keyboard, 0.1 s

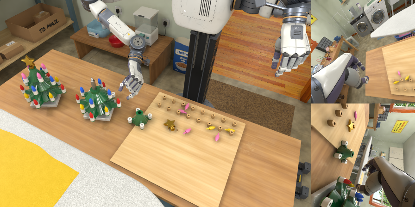R -132 710 699, -64 57 -52, 62 -3 -78, 30, tips 15 16 124, 15 78 125, 7 43 74, -10 40 66, -22 39 59. L 377 459 556, 0 100 0, 8 0 100, 11, tips 15 -29 124, 15 -66 125, 6 -44 74, -10 -40 66, -21 -39 60. Base. Camera 843, 0 74 67, 100 0 0

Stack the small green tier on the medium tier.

R> d6 f2 s5 i2 l3
